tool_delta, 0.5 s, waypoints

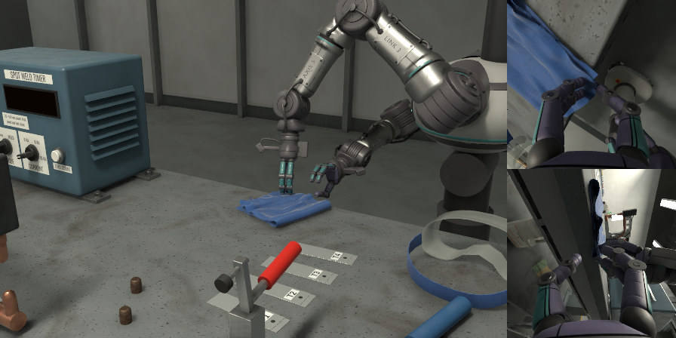R 128 407 1049, -59 14 -79, -15 -99 -6, 22, tips 0 -17 96, 8 16 97, -8 16 97. L 63 401 1019, -7 94 -33, 21 34 92, 11, tips 0 11 96, 8 -12 97, -8 -11 97. Camera 1272, -1 33 94, 100 2 0

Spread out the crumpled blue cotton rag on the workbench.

R500500500500500500499i500500500m500500500 L500500500500500500489t500491500i500509500m500509500
